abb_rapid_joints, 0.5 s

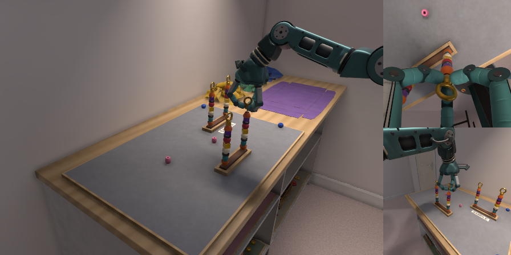R joints 6 26 79 21 -68 146, 592 -24 180, 4 -2 -100, -90 -43 -3, 12, tips 0 -15 136, 12 7 136, -13 7 135. Torso joints 836. Base. Camera 259 738 510, 52 -73 -44, -81 -59 2
MoveAbsJ [6.4,25.6,78.6,20.6,-67.8,145.6], vmax, fine, tool0;
g_MoveTo 12.0;
Set_thumb [0.0,-14.7,135.9];
Set_index [11.7,6.7,135.5];
Set_middle [-12.8,7.4,135.4];
Set_torso [836.1];
Set_base [0.0,0.0,0.0];

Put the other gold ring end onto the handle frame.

MoveAbsJ [6.4,25.7,78.0,20.7,-67.3,145.4], vmax, fine, tool0;
g_MoveTo 0.0;
Set_thumb [0.0,-11.7,134.1];
Set_index [7.4,4.2,133.0];
Set_middle [-9.4,4.1,134.0];
Set_base [0.1,0.0,0.0];
